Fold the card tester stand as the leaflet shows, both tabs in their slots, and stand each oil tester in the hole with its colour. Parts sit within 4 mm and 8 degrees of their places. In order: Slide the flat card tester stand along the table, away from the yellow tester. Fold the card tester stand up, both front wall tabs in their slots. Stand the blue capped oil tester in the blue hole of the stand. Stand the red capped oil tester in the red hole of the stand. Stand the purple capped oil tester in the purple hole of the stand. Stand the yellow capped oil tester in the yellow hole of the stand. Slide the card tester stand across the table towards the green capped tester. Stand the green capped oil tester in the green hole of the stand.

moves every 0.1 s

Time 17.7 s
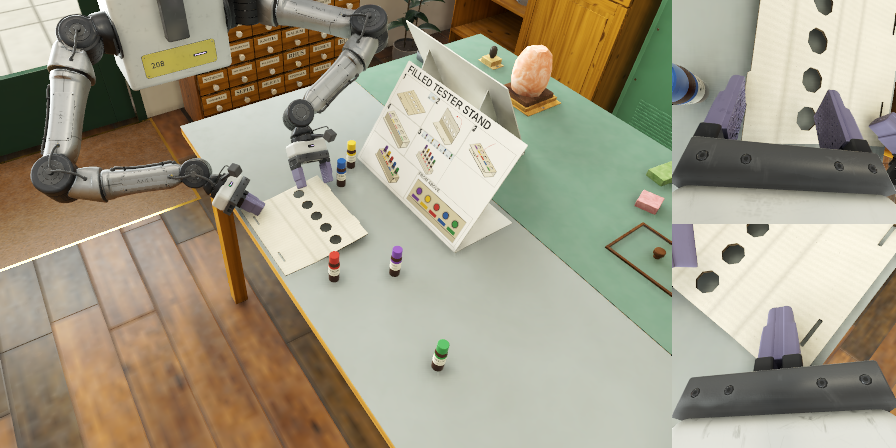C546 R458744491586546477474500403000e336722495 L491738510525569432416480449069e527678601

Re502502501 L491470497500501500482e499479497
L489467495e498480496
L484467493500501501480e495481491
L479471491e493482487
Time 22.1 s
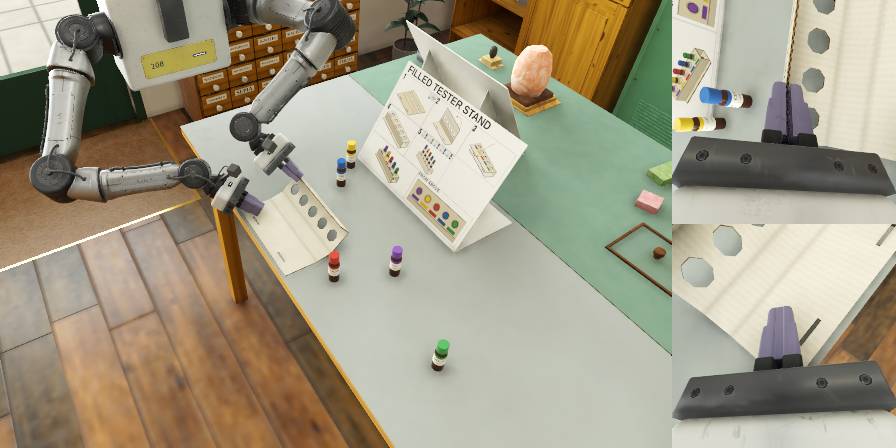C546 R458744491586546477474500403000e336722495 L482728504571557459430558458002e500656566

L496487500490499518540
L496489500491499516540
L496492500493499513540
L497496501496499508540
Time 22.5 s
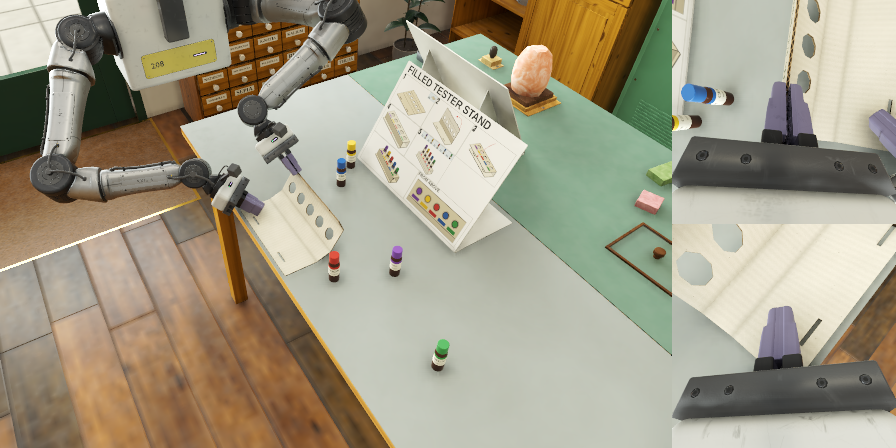C546 R458744491586546477474500403000e336722495 L481724503558566451420535452002e508656573

L498498501498499504540
L497496501500499502540
L496492500500499501540
L495484500501499500540
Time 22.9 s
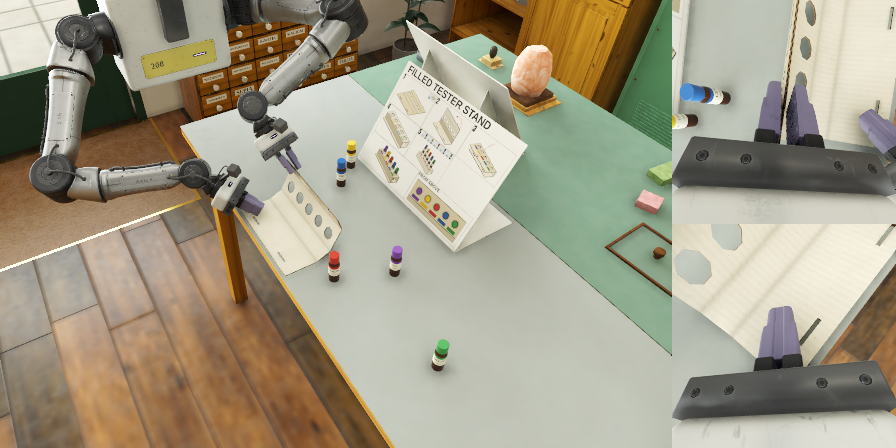C546 R458744491586546477474500403000e336722495 L480721503556566451419532451010e509655575

L495478498500500500540e496485501
L507479498499500503540e505486511
L522484498497500506540
L536490500496500508540
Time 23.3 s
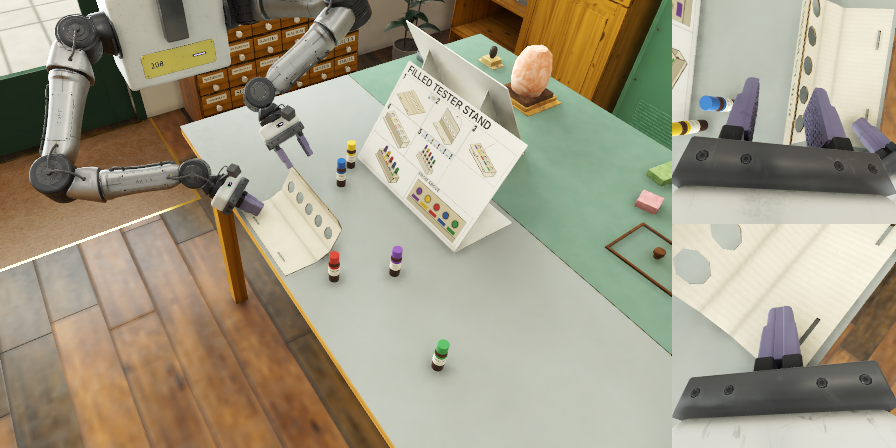C546 R458744491586546477474500403000e336722495 L485712501552568449417526450050e511650579

L541496501495500509540
L536498501495500508539
L527499501496500506500e513504521
L514500501
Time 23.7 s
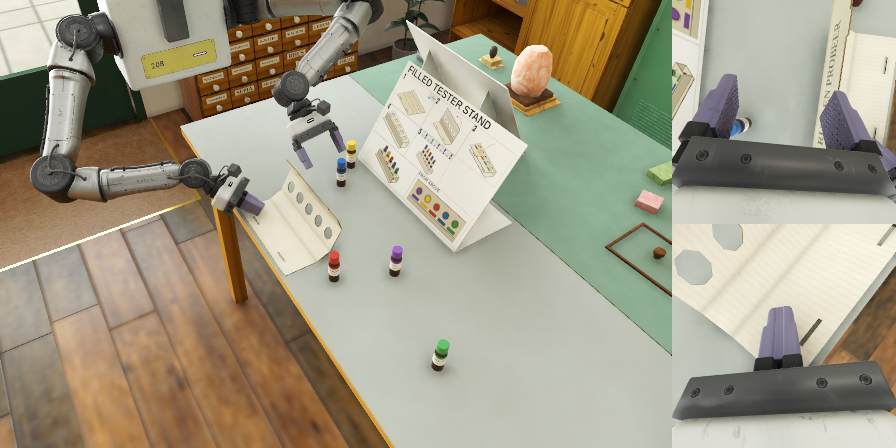C546 R458744491586546477474500403000e336722495 L500711501545570444415514449086e520653591

hold
L499501502
hold
hold
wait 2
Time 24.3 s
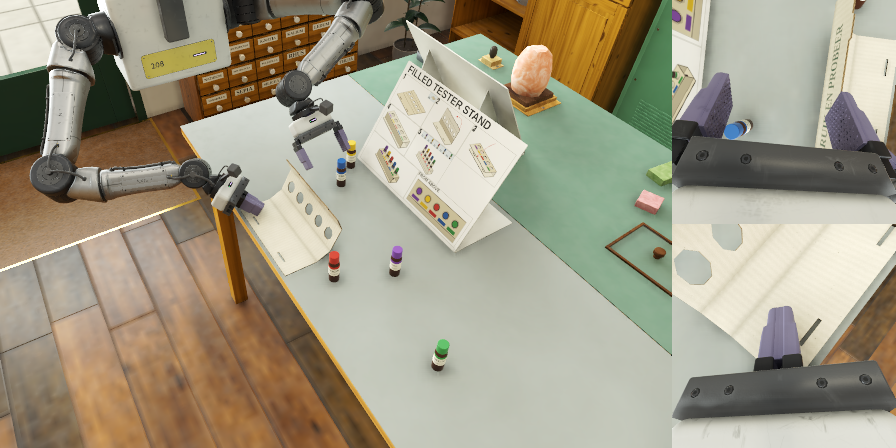C546 R458744491586546477474500403000e336722495 L500711501545570444415514449094e521653592

L498502503
hold
hold
hold
